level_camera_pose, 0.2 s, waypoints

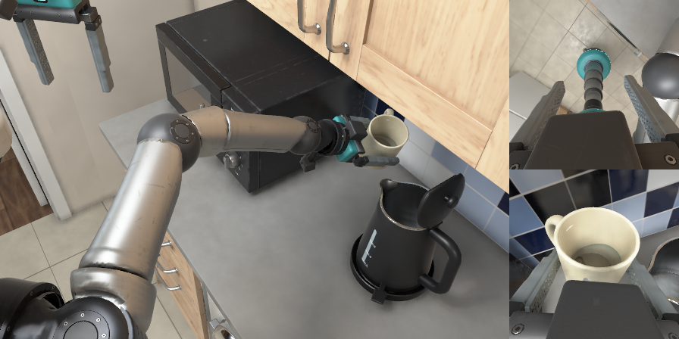R 262 696 747, 80 45 40, 29 30 -91, 78. L -252 408 573, 0 100 0, 98 0 -20, 80. Camera 1861, 0 72 69, 100 1 0
R566674437580545540529530409078 L437602393500600500598500480080

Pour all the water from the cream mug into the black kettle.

R566672434578543546527543414068
